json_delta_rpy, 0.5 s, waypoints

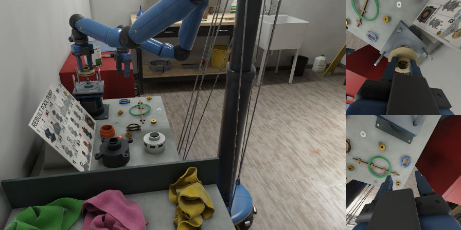R 490 -175 193, 8 2 -100, 78 -63 5, 63. L 639 -44 261, 0 0 -100, 71 70 0, 38. Base. Camera 49 1148 724, 10 -86 -50, -99 -12 1

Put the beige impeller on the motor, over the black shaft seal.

{"right": {"position": {"x": -0.9, "y": 0.4, "z": -0.2}}, "left": {"position": {"x": 0.7, "y": -0.7, "z": -18.1}, "rotation": {"roll": 0.0, "pitch": -0.5, "yaw": 1.9}, "grip": 0.32}, "base": {"forward": 0.1, "left": 0.0, "turn_left": 0.0}}
